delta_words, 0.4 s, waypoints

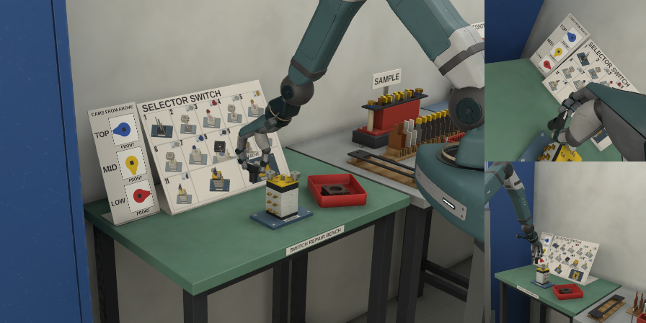R 30 598 1549, 0 100 0, -75 1 66, 32, tips 14 21 124, 24 67 125, 6 70 125. Base. Camera 757, 0 36 93, 100 0 0

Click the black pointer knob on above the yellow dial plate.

R right 70 up 20 away 38 cw 8 tipright 1 close 14t501512498i499494499m500493498 B500500500
